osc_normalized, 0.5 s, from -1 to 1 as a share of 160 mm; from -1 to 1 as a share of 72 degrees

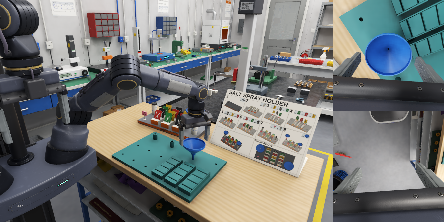R 376 -30 381, 0 0 -100, 0 100 0, 110. L 427 534 116, 0 0 -100, -49 -87 0, 110. Base. Camera 869 -176 601, -60 70 -39, 76 65 0

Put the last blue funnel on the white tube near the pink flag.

[0.000, 0.000, 0.000, 0.000, 0.000, 0.000, -1.00, 0.003, 0.001, -0.118, 0.002, 0.000, 0.000, -0.27, 0.000, 0.000, 0.000]
